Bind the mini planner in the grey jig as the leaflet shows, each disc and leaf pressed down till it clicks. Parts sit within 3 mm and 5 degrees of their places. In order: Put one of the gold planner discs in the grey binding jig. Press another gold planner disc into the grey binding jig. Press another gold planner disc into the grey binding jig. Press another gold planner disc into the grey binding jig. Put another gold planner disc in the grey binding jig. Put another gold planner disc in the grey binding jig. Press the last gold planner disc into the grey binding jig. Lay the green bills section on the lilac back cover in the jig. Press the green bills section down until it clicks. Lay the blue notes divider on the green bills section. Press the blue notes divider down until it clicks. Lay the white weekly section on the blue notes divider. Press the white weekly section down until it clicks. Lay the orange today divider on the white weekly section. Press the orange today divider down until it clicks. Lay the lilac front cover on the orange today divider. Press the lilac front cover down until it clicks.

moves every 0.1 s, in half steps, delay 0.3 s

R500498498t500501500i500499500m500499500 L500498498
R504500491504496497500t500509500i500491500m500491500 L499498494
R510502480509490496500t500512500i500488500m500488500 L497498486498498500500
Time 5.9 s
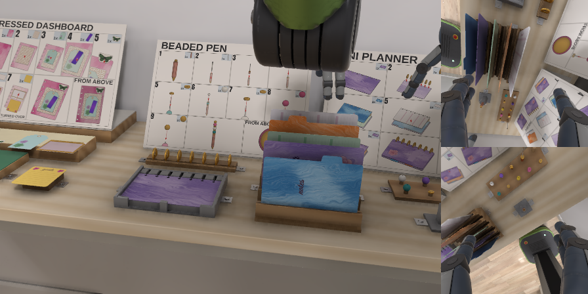C521 R600545440499600507577505437126t500425646i512574647m488574647e612507340 L553545473508599507502492600126t500575645i512426647m488426647e522508370

R522510457521480490500t500511500i500489500m500489500 L497498472496496501500
R534514432532468484500t500510499i500490499m500490499 L494498456494496499500
R542518411541460480500t500511500i500489500m500489500 L494498444492494500500
R546516400545454477500t500511500i500489500m500489500 L490498439490494500500
R547516395546454475500t500512500i500488500m500488500 L490496439490494500500
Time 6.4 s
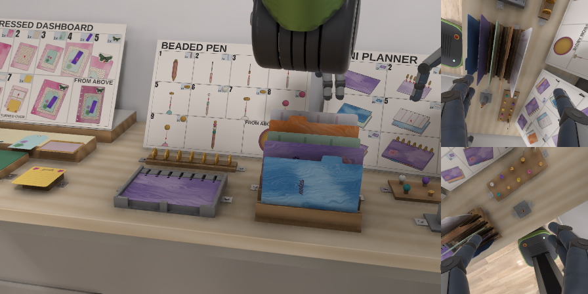C521 R601546438501599512580506441108t500436646i512562647m488562647e613509336 L552545472508599506501493600126t500575645i512426647m488426647e521508369

R547516395546456473500t500511500i500489500m500489500 L490498439488494500500
R539512407540462474500t500511500i500489500m500489500 L492498447490494500500
R529508427531470480500t500511500i500488500m500488500 L494500458492494500500
R518504454520480486500t500512500i500488500m500488500 L495500472
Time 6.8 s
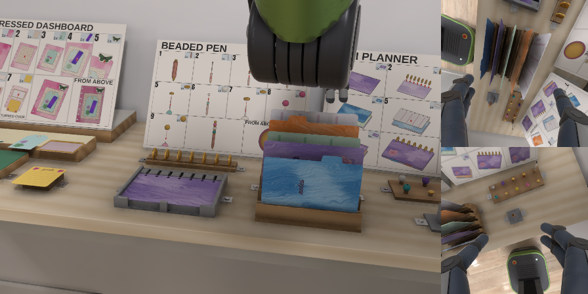C521 R609549424507593536593507463083t500449646i512549647m488549647e614519314 L551545462508600502498498600126t500575645i512426647m488426647e520511364

R510502476t500512500i500488500m500488500
Rt500512500i500488500m500488500
R501498496502500500500t500513500i500487500m500487500 L500498498
Rt500513500i500487500m500487500
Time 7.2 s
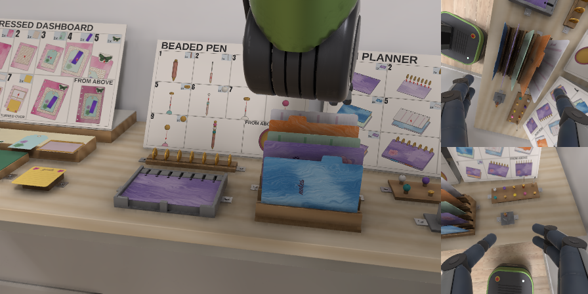C521 R614550412509583555598501482055t500463646i512535647m488535647e612522294 L550545455509600498494503600126t500575645i512426647m488426647e519513360

Rt500505499i500496499m500496499
Rt500515494i500488496m500488496
Rt500504499i500497499m500497499
Rt500513495i500489497m500489497 L499498496
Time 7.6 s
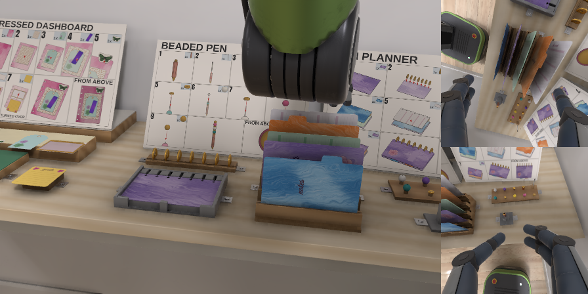C521 R615550411509582557599500484026t500478646i512521647m488521647e612522292 L550545455509600497494503600126t500575645i512426647m488426647e519513360

R499500496t500497503i500501502m500501502 L499496496
Rt500505499i500496499m500496499
Rt500512494i500490496m500490496
Rt500496502i500502501m500502501
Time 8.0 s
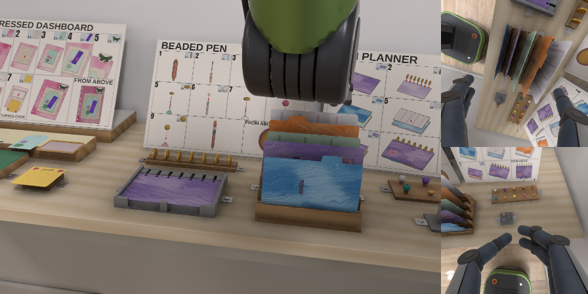C521 R615550410509582557599500484008t500488643i512513645m488513645e612522292 L550545454509600497494503600126t500575645i512426647m488426647e519513360

hold
Rt500489505
R500498498
B501504500
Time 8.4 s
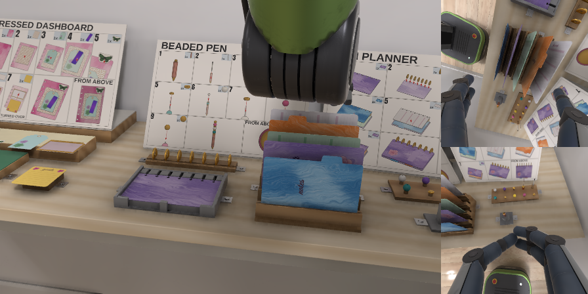C521 R615550410509582557599500484000t500496641i512507643m488507643e612522292 L550545454509600497494503600126t500575645i512426647m488426647e519514360

B502510500
L498500498 B504518500
B506525500
B508532500
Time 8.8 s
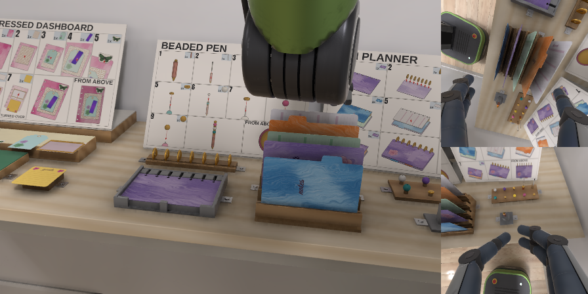C521 R614550410509582557599500484011t500485645i512514646m488514646e612522292 L549545454508600497494503600126t500575645i512426647m488426647e519514360

B509538500
B510543500
B511549500
B512554500
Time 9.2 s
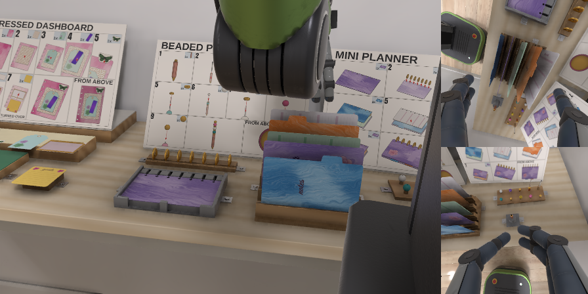C521 R606550415509582557599500484012t500485645i512514646m488514646e603522298 L541545459508600497494503600126t500575645i512426647m488426647e510513365

B513558500
B514562500
B515565500
B516568500
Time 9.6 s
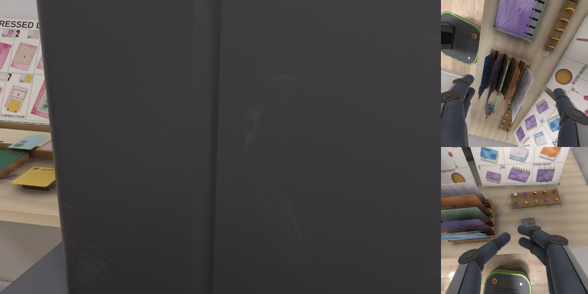C521 R588550426509582557599500484012t500485645i512514646m488514646e585522308 L523545470508600497494503600126t500575645i512426647m488426647e492514376

B516569501
B516571500
B516571500
B516571500
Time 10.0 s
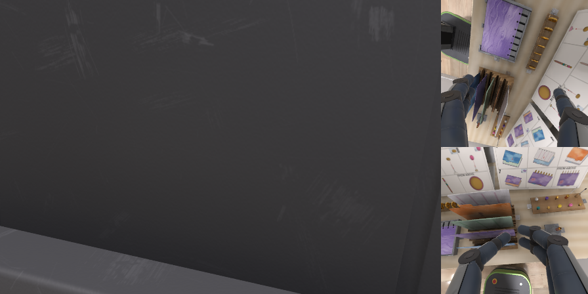C521 R564550440509582557599500484012t500485645i512514646m488514646e561522322 L499545484508600497494503600126t500575645i512426647m488426647e468514390

B516569500
B516567500
B515565500
B514562500
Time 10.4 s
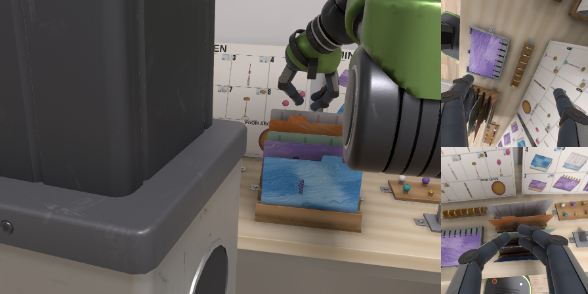C521 R537550456509582557599500484012t500485645i512514646m488514646e535522338 L472545500509600497494503600126t500575645i512426647m488426647e441514406

B513558500
B512553501
B511548500
B510542500
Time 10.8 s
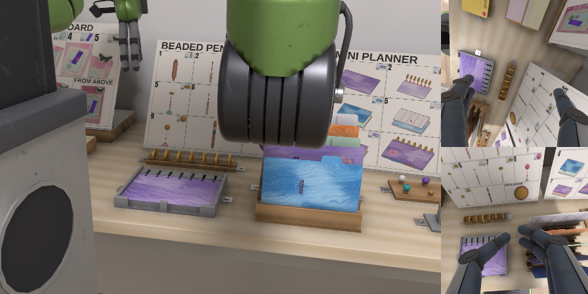C521 R512550471509582557599500484012t500485645i512514646m488514646e510522353 L447545515509600497494504600126t500575645i512426647m488426647e417514420

B509536500
B507530500
B505524500
B504517500
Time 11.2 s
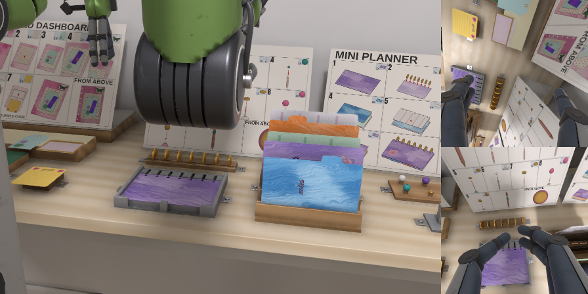C521 R494550482510582557599500484012t500485645i512514646m488514646e492522363 L429545526509600497494503600126t500575645i512426647m488426647e399514431

B502510500
hold
hold
hold
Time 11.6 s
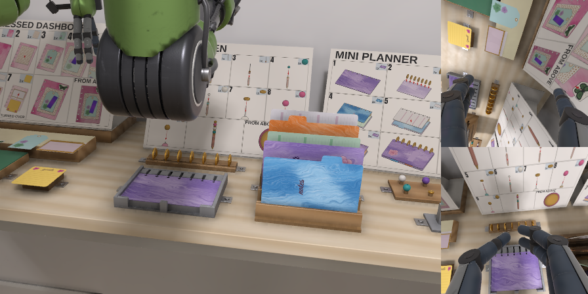C521 R484550488509582557599500484012t500485645i512514646m488514646e482522369 L419545531509600497494504600126t500575645i512426647m488426647e389514436

hold
hold
hold
R496512499
